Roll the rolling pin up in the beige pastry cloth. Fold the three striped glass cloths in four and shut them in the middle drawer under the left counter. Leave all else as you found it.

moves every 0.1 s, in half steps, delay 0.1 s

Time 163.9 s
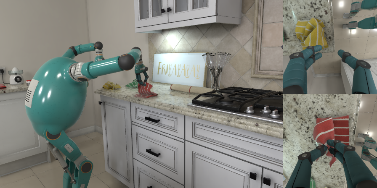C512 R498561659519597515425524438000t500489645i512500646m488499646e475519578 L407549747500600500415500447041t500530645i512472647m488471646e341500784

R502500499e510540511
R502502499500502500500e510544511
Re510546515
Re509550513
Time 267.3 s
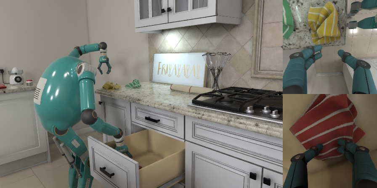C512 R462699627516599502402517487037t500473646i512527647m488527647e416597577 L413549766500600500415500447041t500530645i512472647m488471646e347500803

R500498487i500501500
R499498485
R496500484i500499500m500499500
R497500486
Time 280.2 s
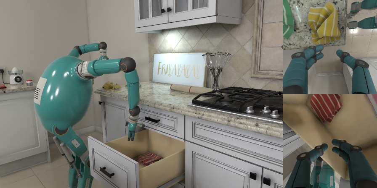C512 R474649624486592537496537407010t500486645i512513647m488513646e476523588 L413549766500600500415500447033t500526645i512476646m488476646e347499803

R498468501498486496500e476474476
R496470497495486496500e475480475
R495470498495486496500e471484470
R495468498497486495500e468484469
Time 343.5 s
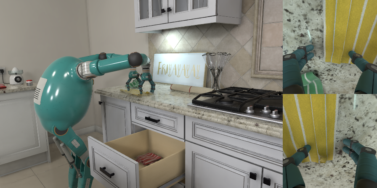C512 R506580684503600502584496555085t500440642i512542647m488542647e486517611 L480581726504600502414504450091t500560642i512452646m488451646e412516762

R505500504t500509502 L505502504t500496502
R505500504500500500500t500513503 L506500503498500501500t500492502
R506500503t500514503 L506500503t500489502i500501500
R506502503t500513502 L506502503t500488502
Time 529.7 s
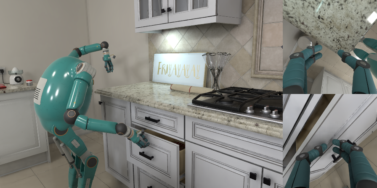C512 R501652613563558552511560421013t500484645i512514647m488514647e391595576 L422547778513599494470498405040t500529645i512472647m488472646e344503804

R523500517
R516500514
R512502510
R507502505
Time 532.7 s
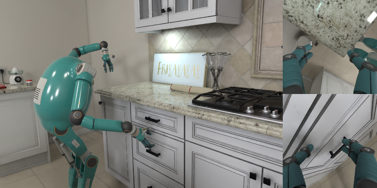C512 R507651618563558552511560421084t500442644i512544647m488544647e398597576 L420546777513599494470498405101t500560646i512441647m488442647e342503804

R462490470499500503500t500488502i500517500m500517500 L487494498t500506500m500491499
R464488470496500505500t500493502i500511500m500511500 L486494496t500504499
R463484472496500505500i500505500m500505500 L486492496t500502500i500499500
R463482472495500507500t500500501 L486492496t500501499
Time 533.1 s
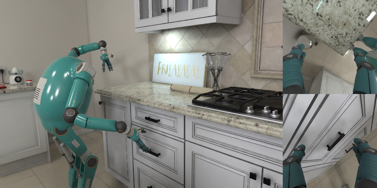C512 R499649611562560551509559420126t500425645i512571647m488571647e389592573 L417544776513599494470499405126t500574646i512426647m488426647e339502804

R464482474495500507500i500502500 L486492496
R464478474494500506500 L487492498
R464476474496500505500 L487494498
R465474476497500506500 L486494496
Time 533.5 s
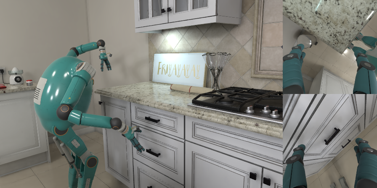C512 R490645605559565548507556417126t500425646i512574647m488574647e383585569 L414543776513599494470499405126t500575645i512426647m488426646e337502804

R465472476495500507500 L486494496
R468474478494500506500 L487494498
R471476484496500505500 L490494498
R480482488497500504500 L493496499
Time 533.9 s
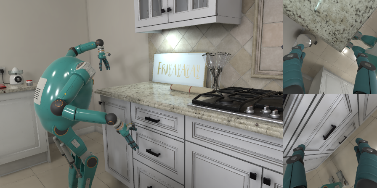C512 R482640600556569546504553415126t500425646i512574647m488574647e377578565 L411541775513599494470499405126t500575645i512426647m488426646e335501804

R486488491499500503500 L495498498
R493494495
hold
hold
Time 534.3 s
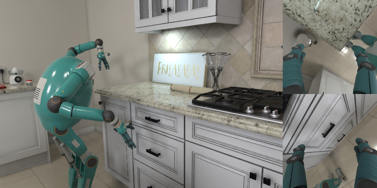C512 R479637598554571545503552415126t500425646i512574647m488574647e374574564 L410541775513599494470499405126t500575645i512426647m488426646e334501804

hold
hold
hold
hold
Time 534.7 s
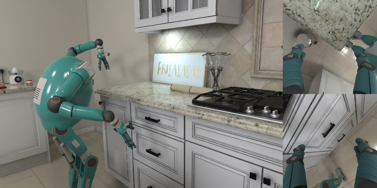C512 R479637598554571545503552415126t500425646i512574647m488574647e374574564 L410541775513599494470498405126t500575645i512426647m488426646e334501804

hold
hold
hold
hold
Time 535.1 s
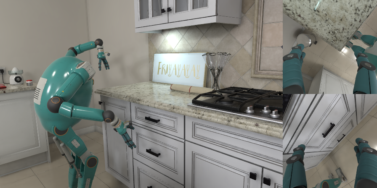C512 R479637598554571545503552415126t500425646i512574647m488574647e374574564 L410541775513599494470498405126t500575645i512426647m488426646e334501804

done
